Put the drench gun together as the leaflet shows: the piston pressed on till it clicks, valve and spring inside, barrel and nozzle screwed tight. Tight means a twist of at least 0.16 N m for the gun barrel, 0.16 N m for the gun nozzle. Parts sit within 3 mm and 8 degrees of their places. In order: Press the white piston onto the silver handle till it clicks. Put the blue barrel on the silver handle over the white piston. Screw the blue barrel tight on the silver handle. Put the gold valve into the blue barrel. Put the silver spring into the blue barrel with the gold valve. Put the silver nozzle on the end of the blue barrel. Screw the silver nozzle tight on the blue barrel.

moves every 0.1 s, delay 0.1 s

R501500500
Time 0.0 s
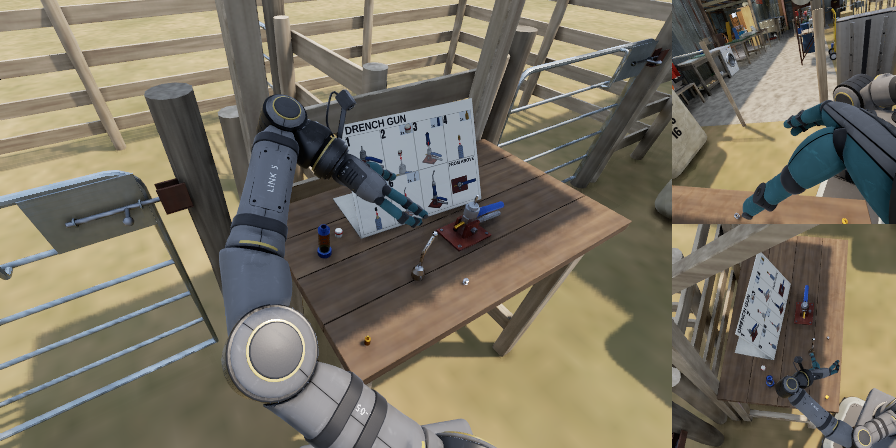C543 R529580353578555531533506406080t513490603i518589604m503589605e485583290

R501497500
R501490500e500491500
R501480501e501481501
R502471501e501473501
R502467501e502469502
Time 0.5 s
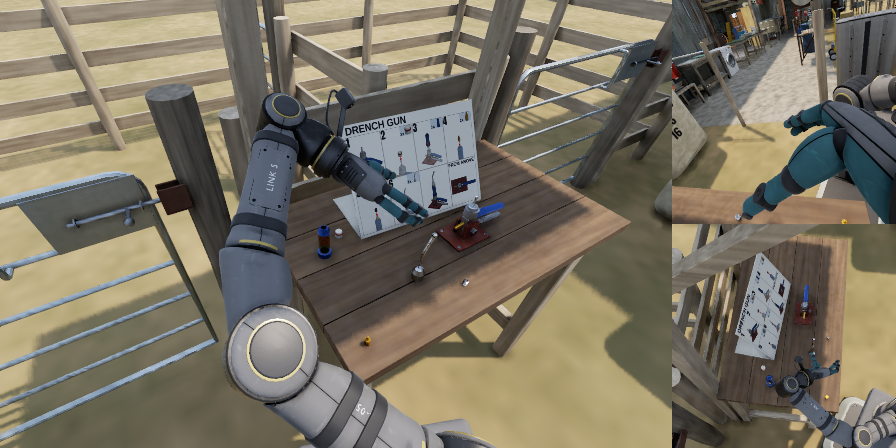C543 R529579353578555531533506406080t513490603i518589604m503589605e486582290

R501468500e501470501
R501471500e500472500
R501478500e498475498
Re498483498
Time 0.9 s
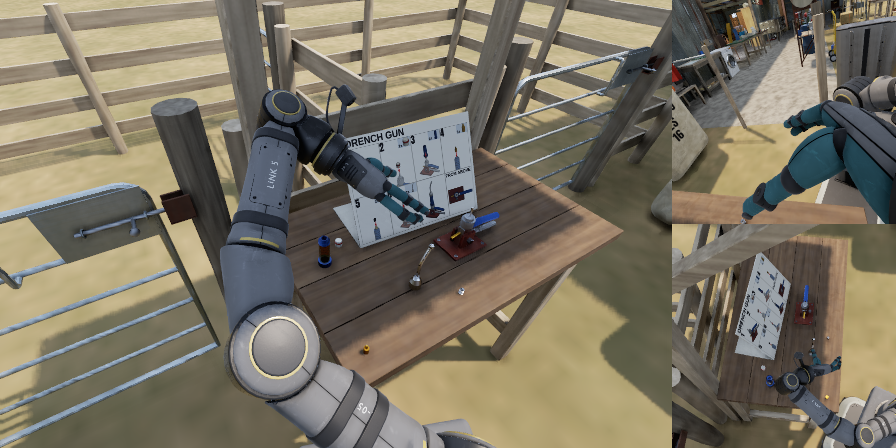C543 R529578353578555531533507406080t513490603i518589604m503589605e486582291

hold
R501499501
hold
hold
hold
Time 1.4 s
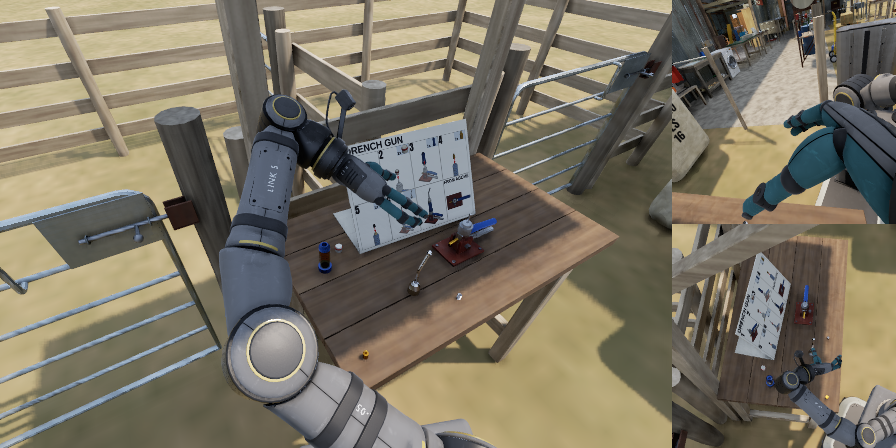C543 R529580353578555531533506406080t513490603i518589604m503589605e486583290

B500496500
B501486500
B502473500
B503460499
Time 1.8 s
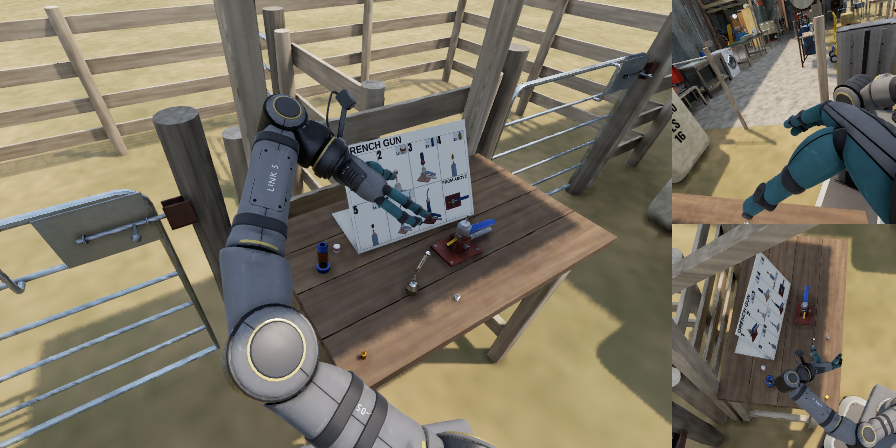C543 R530579353578555531533506406080t513490603i518589604m503589605e487583291

B504450499
B504441499
B505434500
B505430499
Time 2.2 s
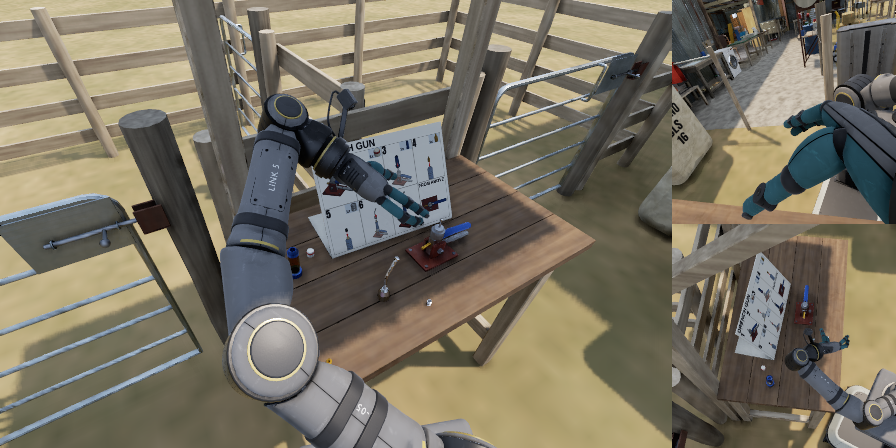C543 R530580353578555531533506406080t513490603i518589604m503589605e486583290

B505429499
B504432499
B504436500
B504444500
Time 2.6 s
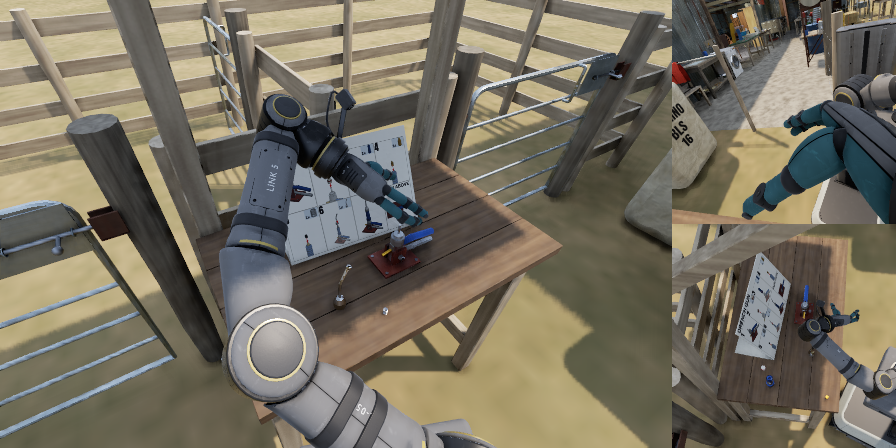C543 R529580353578555531533506406080t513490603i518589604m503589605e485583290

B504453499
B503464499
B501477500
B500490500
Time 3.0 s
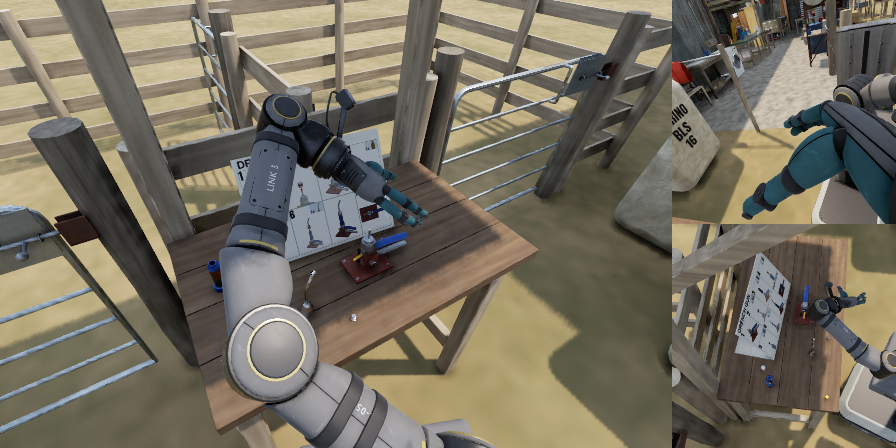C543 R529580353577555531533506406080t513490603i518589604m503589605e485583290

hold
hold
hold
hold
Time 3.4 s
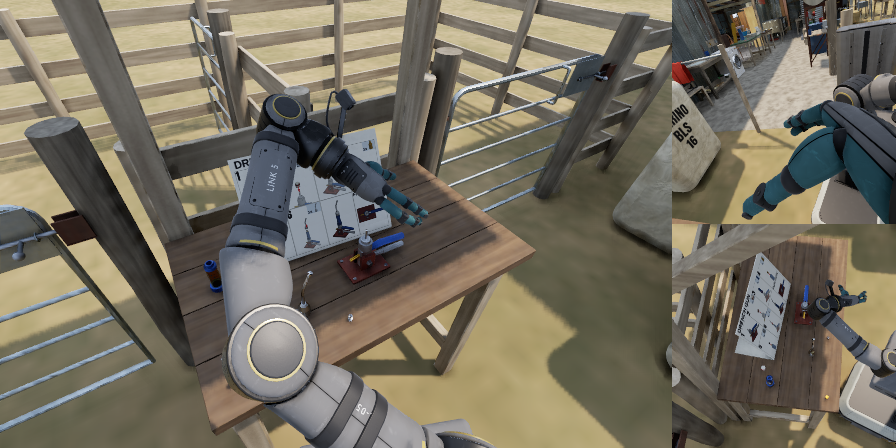C543 R529580353578555531533506406080t513490603i518589604m503589605e486583290

hold
R500498500500498501500
R497493500500495502500
R493485500500490503500
R488476499500484505500
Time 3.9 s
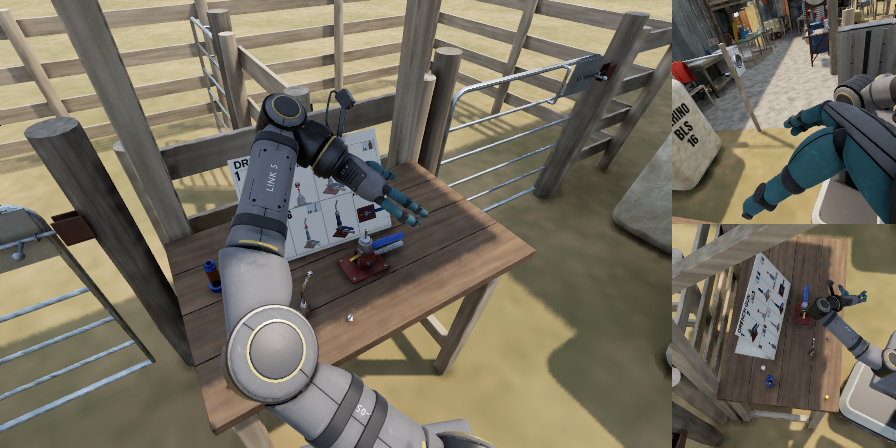C543 R529579353576556533536507407080t513490603i518589604m503589605e486582289

R484467498500478507500
R482459496500471509500
R481452494499466509500
R481446492499460509500
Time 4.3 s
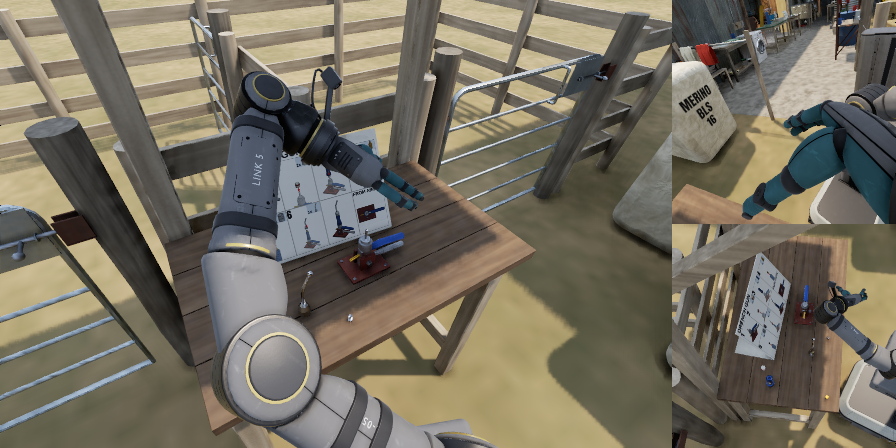C543 R523569353561561550557510418080t513490603i518589604m503589605e488574280

R484441491498456509500
R488438492498452508500
R495438494497449507500e546460461
R502442500497447505500e555461467
